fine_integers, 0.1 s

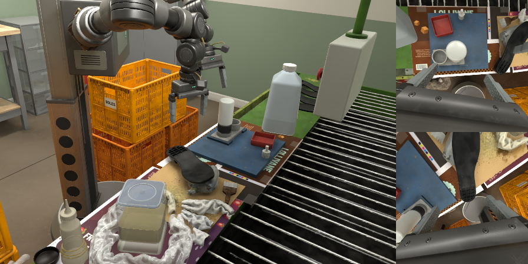R 411 -389 988, 0 0 -100, -83 -56 0, 110. L 508 -191 1017, 24 -29 -93, -77 -64 0, 110. Base. Camera 390 -1388 1438, 5 89 -46, 100 -3 5
41125,-38862,98766,-27725,14757,21,11000,50807,-19057,101712,26626,-12404,5206,11000,0,0,0

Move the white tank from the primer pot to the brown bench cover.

41023,-38964,98743,-27711,14749,10,11000,50716,-19166,101788,26637,-12406,5212,11000,-1,0,509
